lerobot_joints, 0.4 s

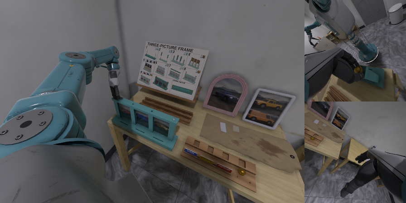R joints 66 90 -49 139 69 -73 53, 396 -334 283, 0 0 -100, 100 0 0, 96, tips 15 -12 123, 21 106 124, 4 106 125. L joints 97 74 -107 38 122 -112 -149, 316 625 193, 0 0 -100, 39 92 0, 23, tips 18 -26 124, 21 -66 125, 4 -64 125. Torso joints 317. Base. Head 51 39. Camera 119 66 604, 49 60 -63, 77 -64 0
{"right_j1.pos": 65.6, "right_j2.pos": 89.7, "right_j3.pos": -48.6, "right_j4.pos": 139.3, "right_j5.pos": 68.9, "right_j6.pos": -73.1, "right_j7.pos": 52.6, "right_grip.pos": 100, "right_thumb_x.pos": 15.1, "right_thumb_y.pos": -12.0, "right_thumb_z.pos": 123.1, "right_index_x.pos": 21.2, "right_index_y.pos": 105.6, "right_index_z.pos": 124.2, "right_middle_x.pos": 4.1, "right_middle_y.pos": 106.3, "right_middle_z.pos": 125.3, "left_j1.pos": 96.9, "left_j2.pos": 74.5, "left_j3.pos": -106.6, "left_j4.pos": 37.7, "left_j5.pos": 121.8, "left_j6.pos": -112.2, "left_j7.pos": -148.8, "left_grip.pos": 24, "left_thumb_x.pos": 18.2, "left_thumb_y.pos": -26.4, "left_thumb_z.pos": 124.0, "left_index_x.pos": 21.4, "left_index_y.pos": -65.9, "left_index_z.pos": 125.2, "left_middle_x.pos": 3.7, "left_middle_y.pos": -63.6, "left_middle_z.pos": 124.9, "t1.pos": 317.2, "forward.pos": 0.0, "left.pos": 0.0, "turn_left.pos": 0.0, "pan.pos": 50.6, "tilt.pos": 39.4}

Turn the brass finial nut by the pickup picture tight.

{"right_j1.pos": 65.5, "right_j2.pos": 89.7, "right_j3.pos": -48.6, "right_j4.pos": 139.2, "right_j5.pos": 68.9, "right_j6.pos": -73.0, "right_j7.pos": 52.5, "right_grip.pos": 100, "right_thumb_x.pos": 15.0, "right_thumb_y.pos": -12.0, "right_thumb_z.pos": 123.1, "right_index_x.pos": 21.2, "right_index_y.pos": 105.6, "right_index_z.pos": 124.3, "right_middle_x.pos": 4.0, "right_middle_y.pos": 106.3, "right_middle_z.pos": 125.3, "left_j1.pos": 94.6, "left_j2.pos": 90.3, "left_j3.pos": -100.0, "left_j4.pos": 54.7, "left_j5.pos": 132.4, "left_j6.pos": -91.2, "left_j7.pos": -108.3, "left_grip.pos": 30, "left_thumb_x.pos": 17.1, "left_thumb_y.pos": -24.4, "left_thumb_z.pos": 124.0, "left_index_x.pos": 21.4, "left_index_y.pos": -68.4, "left_index_z.pos": 125.1, "left_middle_x.pos": 3.7, "left_middle_y.pos": -67.9, "left_middle_z.pos": 124.9, "t1.pos": 317.2, "forward.pos": -0.1, "left.pos": 0.0, "turn_left.pos": 0.0, "pan.pos": 50.6, "tilt.pos": 39.4}
